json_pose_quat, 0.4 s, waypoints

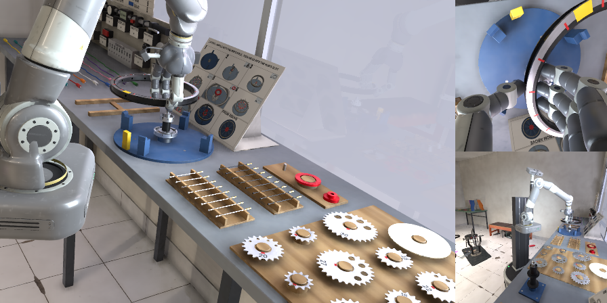R 336 442 150, -6 22 -97, -26 94 22, 14, tips 0 -21 175, 30 21 178, 0 16 178, -30 21 179. Base. Camera 232 -864 552, 21 90 -38, 98 -16 15
{"arm": {"position": [0.336, 0.442, 0.150], "rotation": [0.014, 0.131, -0.985, -0.112], "gripper": 0.014, "thumb": [0.000, -0.021, 0.175], "index": [0.030, 0.021, 0.178], "middle": [0.000, 0.016, 0.178], "ring": [-0.030, 0.021, 0.179]}, "base": [0.000, 0.000, 0.000]}

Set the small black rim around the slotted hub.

{"arm": {"position": [0.354, 0.372, 0.136], "rotation": [0.011, 0.052, -0.992, -0.112], "gripper": 0.000, "thumb": [0.000, -0.004, 0.168], "index": [0.030, 0.007, 0.172], "middle": [0.000, 0.005, 0.173], "ring": [-0.030, 0.007, 0.173]}}
